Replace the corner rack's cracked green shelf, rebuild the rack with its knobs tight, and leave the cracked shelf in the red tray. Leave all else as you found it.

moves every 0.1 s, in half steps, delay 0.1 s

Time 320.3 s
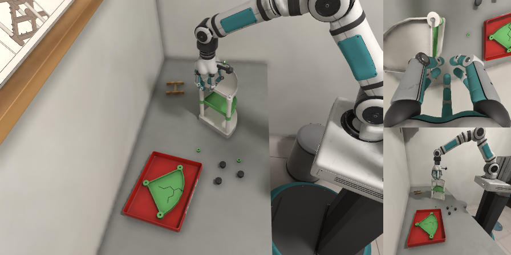C550 R501704473500600501400500498030t500477646i521493646m513518646r486519646l479493646e580593430

R466580409
R469590419
R478604441
R488616464
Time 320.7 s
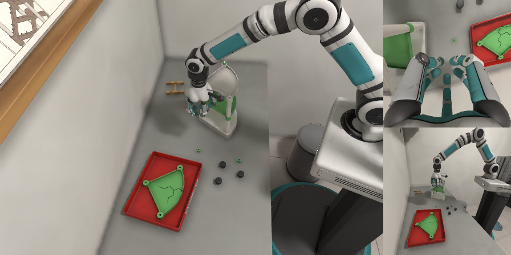C550 R493721453501600500400501498030t500477646i521493646m513518646r486519646l479493646e570599425

R495622482
R500620491
R502606495
R501588497
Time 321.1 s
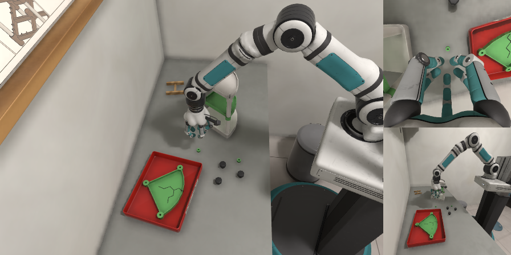C550 R490748447501600500400501498030t500477646i521493646m513518646r486519646l479493646e558612426

R502566499
R502544499
R502520499
R503506501
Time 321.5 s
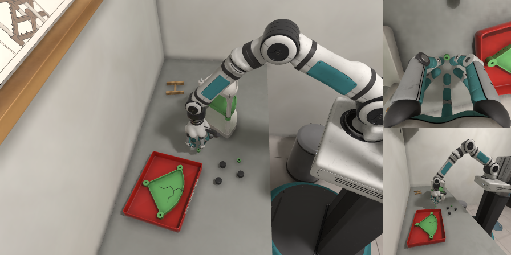C550 R490763447500600500400500498030t500477646i521493646m513518646r486519646l479493646e553622427

hold
hold
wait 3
R504496503
hold
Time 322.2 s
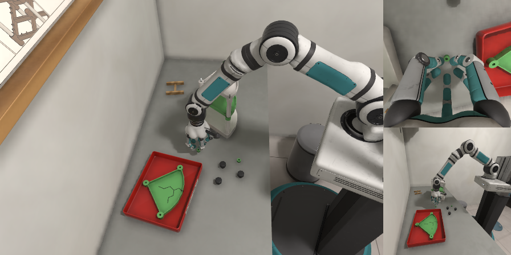C550 R490764447500600500400500498030t500477646i521493646m513518646r486519646l479493646e552623427

hold
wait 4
R503518501
R501536502
R501546502
